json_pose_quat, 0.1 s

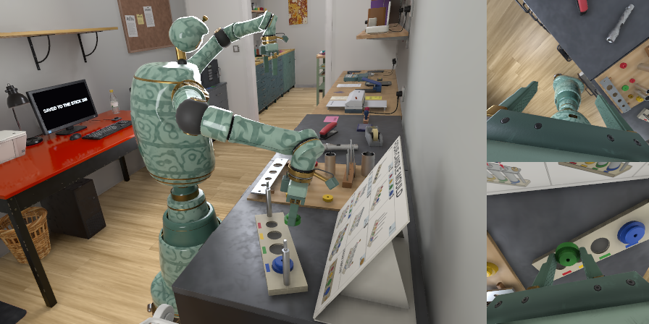R 277 -629 72, -17 8 -98, -47 -88 1, 44. L 474 111 368, 0 0 -100, 0 -100 0, 110. Base. Camera -3 -1360 569, 19 90 -38, 97 -24 -8
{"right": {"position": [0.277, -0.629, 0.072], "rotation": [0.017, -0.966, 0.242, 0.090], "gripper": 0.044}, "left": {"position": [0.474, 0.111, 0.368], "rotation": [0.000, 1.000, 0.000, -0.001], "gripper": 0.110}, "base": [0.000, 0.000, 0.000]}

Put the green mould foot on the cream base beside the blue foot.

{"right": {"position": [0.244, -0.658, 0.069], "rotation": [0.024, -0.946, 0.312, 0.088], "gripper": 0.034}, "left": {"position": [0.474, 0.110, 0.368]}}
